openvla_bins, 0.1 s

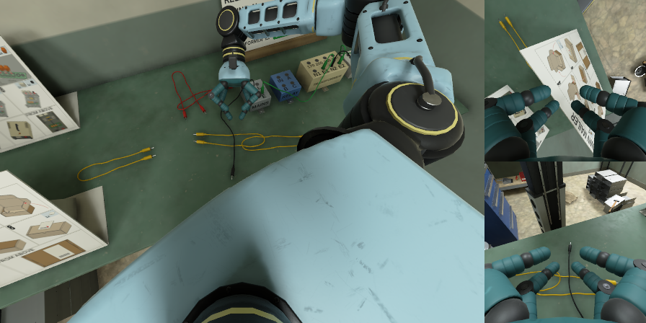R -19 -130 509, 2 98 18, -100 2 -1, 33, tips 19 -24 109, 19 24 109, -19 17 131, -19 -17 131. L -515 63 260, 0 38 92, -13 92 -38, 32, tips 19 24 109, 19 -24 109, -19 -17 131, -19 17 131. Base. Head -40 68. Camera 592, 0 -38 -93

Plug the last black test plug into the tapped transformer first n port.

127 146 139 118 128 127 74 128 128 128 128 128 128 128 128 128 128 128 128 128 128 128 128 128 128 73 128 128 128 128 128 128 128 128 128 128 128 128 128 128 128 128 128
